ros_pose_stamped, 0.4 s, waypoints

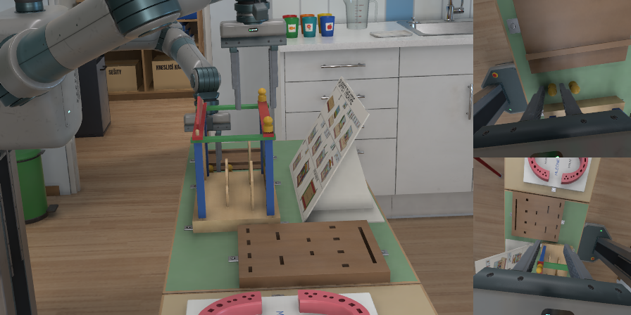R 550 -223 308, 0 0 -100, -100 0 0, 60. L 431 269 -8, 0 -14 -99, 100 0 0, 38. Base. Camera 501 -1658 660, 0 95 -31, 100 -2 -4
right_pose: {position: {x: 0.5501, y: -0.2228, z: 0.3076}, orientation: {x: -0.706, y: 0.708, z: -0.001, w: 0.002}}
right_gripper: {position: 0.0597}
left_pose: {position: {x: 0.4314, y: 0.2688, z: -0.0076}, orientation: {x: 0.705, y: 0.706, z: -0.049, w: 0.048}}
left_gripper: {position: 0.0383}
base: {forward: 0.0000, left: 0.0000, turn_left: 0.000}

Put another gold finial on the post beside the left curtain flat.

right_pose: {position: {x: 0.5500, y: -0.2229, z: 0.3075}, orientation: {x: -0.706, y: 0.708, z: -0.001, w: 0.002}}
left_pose: {position: {x: 0.4314, y: 0.2693, z: 0.0000}, orientation: {x: 0.705, y: 0.706, z: -0.049, w: 0.048}}
left_gripper: {position: 0.0003}
base: {forward: -0.0001, left: -0.0001, turn_left: 0.000}
